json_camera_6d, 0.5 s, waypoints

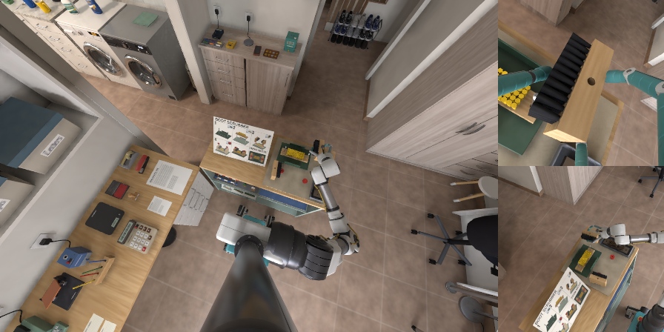R 478 -110 1118, 18 -42 89, 97 22 -10, 66, tips 0 -46 200, 30 19 200, -31 19 200. Base. Camera 1185, -1 -36 -93
{"arm": {"position": [0.478, -0.110, 1.118], "rotation": [0.157, -0.878, -0.453, 0.970, 0.223, -0.096], "gripper": 0.066, "thumb": [0.000, -0.046, 0.200], "index": [0.030, 0.019, 0.200], "middle": [-0.031, 0.019, 0.200]}, "base": [0.000, 0.000, 0.000]}

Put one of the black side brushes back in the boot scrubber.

{"arm": {"position": [0.426, -0.105, 1.120], "rotation": [0.214, -0.858, -0.467, 0.945, 0.302, -0.122], "gripper": 0.051, "thumb": [0.000, -0.018, 0.196], "index": [0.020, -0.002, 0.196], "middle": [-0.020, 0.000, 0.196]}, "base": [0.000, 0.000, 0.000]}
